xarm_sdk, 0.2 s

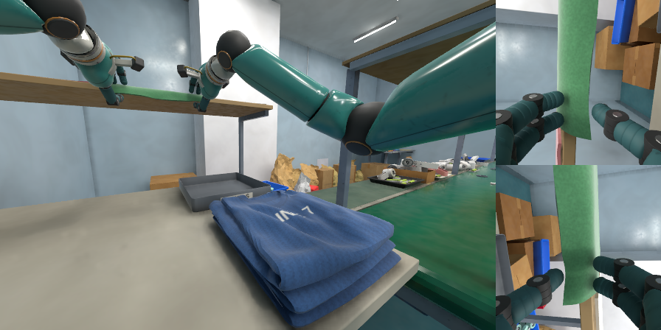R 746 -163 370, 98 13 -17, 18 -1 98, 28, tips 0 -23 145, 12 22 146, -12 22 146. L 742 35 368, 98 -13 -17, -17 1 -99, 26, tips 0 22 145, 12 -22 146, -12 -22 146. Base. Head -29 9. Camera 183 -44 235, 87 -47 -15, -48 -88 0
right.set_servo_cartesian([746.0, -163.0, 370.2, 100.0, -1.7, 97.5])
right.set_gripper_position(187)
right.move_thumb(0.0, -22.9, 145.2)
right.move_index(11.5, 22.2, 146.4)
right.move_middle(-11.5, 21.8, 146.5)
left.set_servo_cartesian([742.3, 34.9, 368.3, -99.6, -0.7, -97.7])
left.set_gripper_position(178)
left.move_thumb(0.0, 21.8, 145.3)
left.move_index(11.5, -21.8, 146.3)
left.move_middle(-11.5, -21.6, 146.4)
base.move(0.0, 0.0, 0.0)
head.move(-28.5, 8.6)

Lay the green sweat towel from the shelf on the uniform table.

right.set_servo_cartesian([746.8, -163.5, 372.2, 100.0, -1.7, 97.4])
right.set_gripper_position(135)
right.move_thumb(0.0, -18.9, 145.2)
right.move_index(11.5, 18.2, 146.3)
right.move_middle(-11.5, 16.8, 146.5)
left.set_servo_cartesian([743.1, 34.4, 371.3, -99.6, -0.7, -97.7])
left.set_gripper_position(129)
left.move_thumb(0.0, 17.8, 145.2)
left.move_index(11.5, -17.8, 146.3)
left.move_middle(-11.5, -17.9, 146.4)
base.move(-0.1, -0.2, 0.0)
